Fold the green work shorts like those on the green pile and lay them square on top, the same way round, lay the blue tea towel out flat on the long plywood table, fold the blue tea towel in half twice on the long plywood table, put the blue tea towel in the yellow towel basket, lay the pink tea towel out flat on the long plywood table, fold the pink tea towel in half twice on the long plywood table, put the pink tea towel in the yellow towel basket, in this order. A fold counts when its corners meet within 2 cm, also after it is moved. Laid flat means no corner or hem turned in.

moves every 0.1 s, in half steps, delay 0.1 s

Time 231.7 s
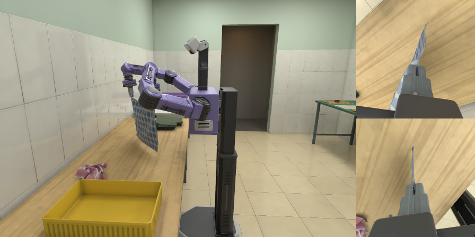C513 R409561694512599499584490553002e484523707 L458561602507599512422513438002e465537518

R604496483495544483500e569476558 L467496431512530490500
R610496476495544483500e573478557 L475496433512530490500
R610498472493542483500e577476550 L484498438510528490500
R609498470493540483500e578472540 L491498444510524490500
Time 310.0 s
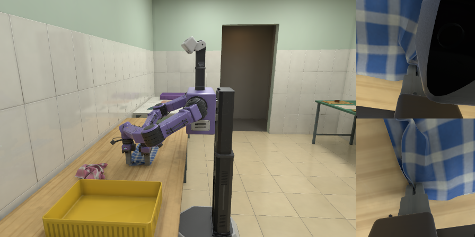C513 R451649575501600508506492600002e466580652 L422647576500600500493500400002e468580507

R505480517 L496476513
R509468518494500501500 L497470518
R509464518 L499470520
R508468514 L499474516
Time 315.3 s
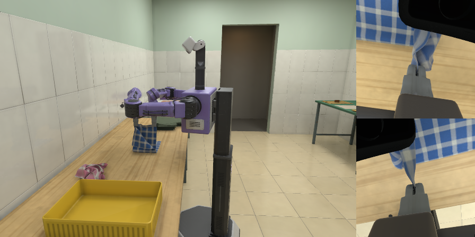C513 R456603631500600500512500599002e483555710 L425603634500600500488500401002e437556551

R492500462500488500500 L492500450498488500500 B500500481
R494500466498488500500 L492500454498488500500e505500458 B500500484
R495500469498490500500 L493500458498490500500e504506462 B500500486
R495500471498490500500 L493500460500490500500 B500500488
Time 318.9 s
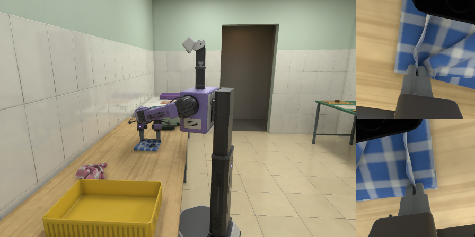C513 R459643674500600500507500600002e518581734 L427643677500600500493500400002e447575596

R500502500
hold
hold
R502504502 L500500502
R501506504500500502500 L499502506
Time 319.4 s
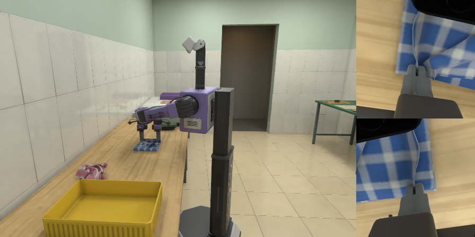C513 R459644675500600500507500600002e518581734 L426644677500600500493500400002e447576597

R501512508 L500504510500500498500
R502514513 L500506512
R502516513 L500508512
R500514510500500500511 L500506510500498500511
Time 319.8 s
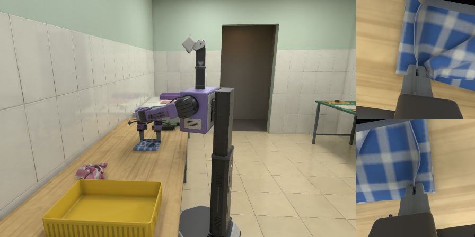C513 R459646676500600500507500600002e519581735 L426645679500600500493500400002e449576599

L501504508
R499504504 L499502504
L500502502500500500500
R500500502500498500503 L500500500500500500503
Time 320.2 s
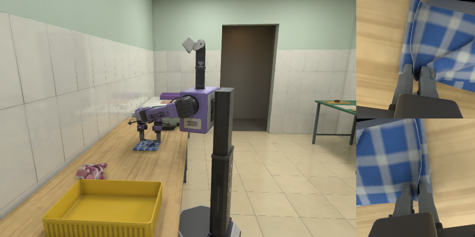C513 R459647677500600500507500600013e520582735 L426645680500600500494500400013e450576601

R501500504e506506501 L501500504
R501500508500500500505 L500500510500500500505
R501500516 L501500518
R502500523502500500505 L502500527500500500505
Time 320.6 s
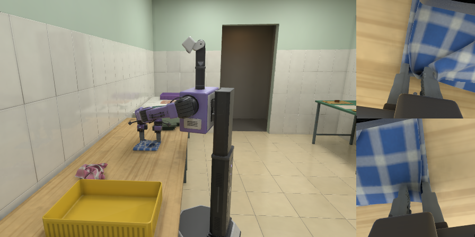C513 R459647678500600500506500600021e520582735 L426645681500600500494500400021e450576601

R503500529 L503500531
R503500531 L503500531
R502500527500500500500 L502500527
R501500520 L503500521
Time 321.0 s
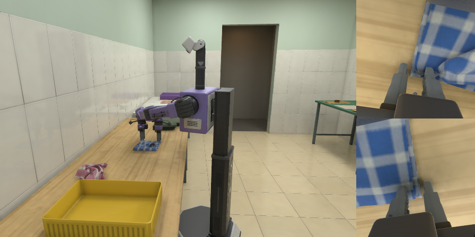C513 R460647682500600500506500600026e523581736 L427645685501600500494500400026e455575607

R500500512
R501500506500500500503 L501500506500500500503
hold
hold
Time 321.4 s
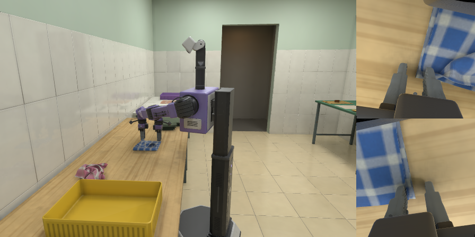C513 R460647685500600500506500600029e524581737 L427645687501600500494500400029e459574612

R500500500
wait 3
L498494498500498500500
L498486498500494500500
L499470496500488502500
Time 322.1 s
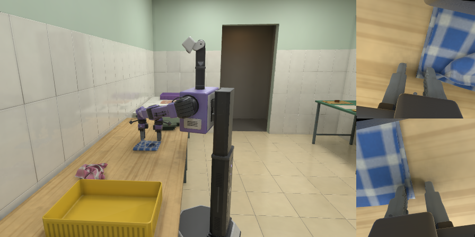C513 R460647685500600500506500600029e524581737 L427645687501600500494500400029e459574612

L499456494502480502500e468492474
L498444489502472502500
L496442485502464500500
L497452481500458500500
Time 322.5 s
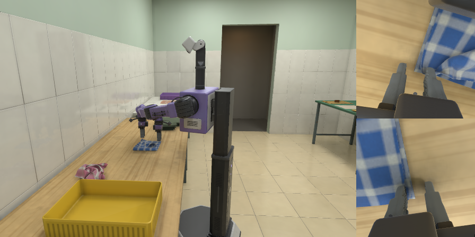C513 R460647685500600500506500600029e524580737 L427640687500600500503500400029e455573608

L498464477500454500500
L498474473500452500500
L499480469500450498500
L498482465500448498500e469494458
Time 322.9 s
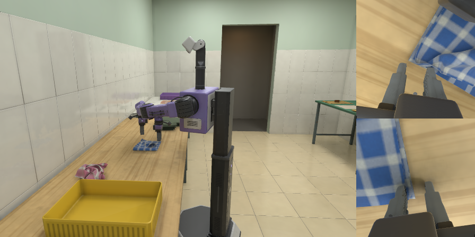C513 R460647685500600500506500600029e524580737 L426633683499600501529501404029e448570601

L499486461500448498500e469496456
L497488459500448500500e469494454
L497488457498448500500e473494455
L497490457498448500500
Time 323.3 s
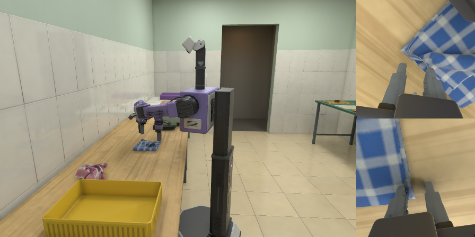C513 R460647685500600500506500600029e524581737 L426631677499600501555501416029e443569594

L497490457500448498500
L499492457500450500500
L500492455500450500500
L499494457500450500500
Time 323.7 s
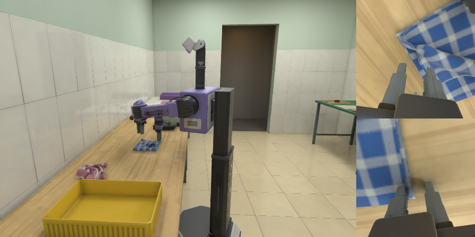C513 R460647685500600500506500600029e524580737 L425629671499600501573501432029e441567589

L499494459500448498500e482488460
L500498462500448498500e486494465
L500498465498448498500
L499500467498450498500
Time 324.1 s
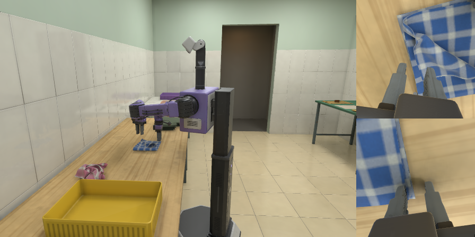C513 R460647685500600500506500600029e524580737 L425628665499600501589501454029e438565582

L501500470500452498500
L501502472500454498500
L501502472500454498500e492494474
Re504508501 L501504472500454498500
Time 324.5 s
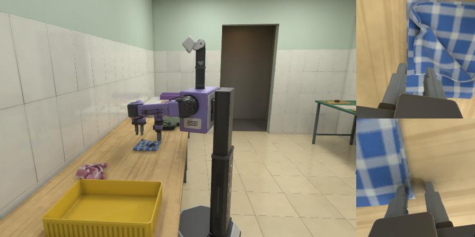C513 R460647685500600500506500600029e524580737 L425628660500600501598500479029e436563577

L500506474500454498503
L500506474500454498500
L502506476501454496500
L500508476501454496500
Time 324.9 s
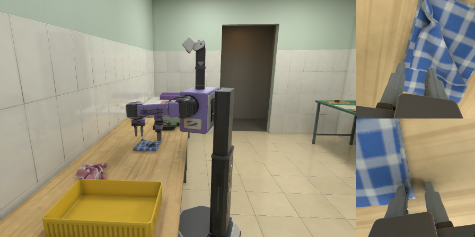C513 R460647685500600500506500600029e524581737 L425629656501600501600499504032e435563573

L502510478501454496500
L502512478500454498500e497498481
L502512478500454498500e497500481
L502514478500454498500
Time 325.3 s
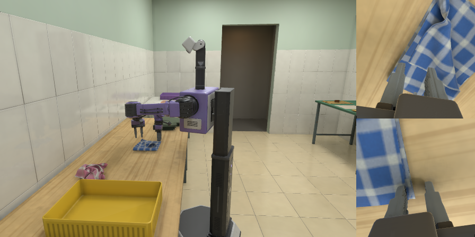C513 R460647685500600500506500600029e525581737 L425631652502600502596497529032e434561569

L501514480500454498500
L503514484500460498500
L502512486500466498500
L502508490500474498500
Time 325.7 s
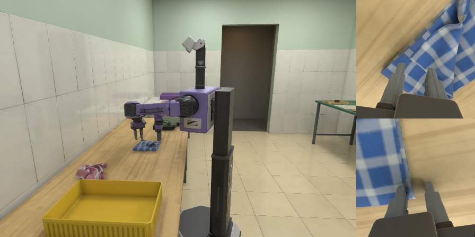C513 R460647684500600500506500600029e525581737 L426633649503600503586496551032e434561566

L501506492500482498500
hold
hold
L500500500500498500500
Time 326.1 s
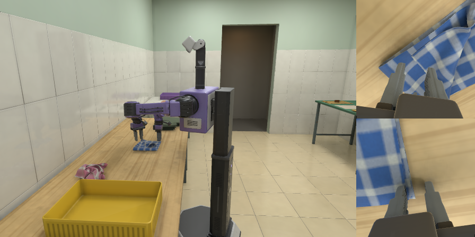C513 R460647685500600500506500600029e525581737 L426634648503600503579495561032e434560565

hold
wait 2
L500508502
L501518504500500500497e501516506
L501532506e502526513
